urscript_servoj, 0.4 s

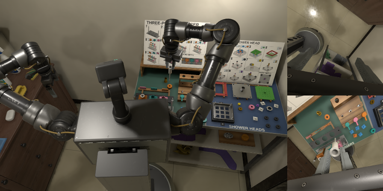R joints 132 30 -117 113 -72 31 16, 478 -228 1184, 0 0 -100, -46 -89 0, 25. L joints 149 60 -132 128 -84 27 -113, 380 420 1166, 0 0 -100, 99 16 0, 110. Torso joints 799. Base. Camera -353 -112 2057, 59 4 -81, -1 -100 -6
servoj([2.3091, 0.5204, -2.0504, 1.9641, -1.2537, 0.5476, 0.2802]) # right
rq_move(197) # right
servoj([2.5994, 1.0508, -2.3047, 2.2257, -1.4637, 0.4799, -1.9652]) # left
rq_move(0) # left
set_torso([0.799])
set_base([0.000, 0.000, 0.0000])

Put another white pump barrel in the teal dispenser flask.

servoj([2.2693, 0.3897, -1.9368, 2.1341, -1.1433, 0.5018, 0.4393]) # right
rq_move(203) # right
servoj([2.5980, 1.0507, -2.3049, 2.2249, -1.4627, 0.4787, -1.9655]) # left
set_base([0.000, 0.000, 0.0002])
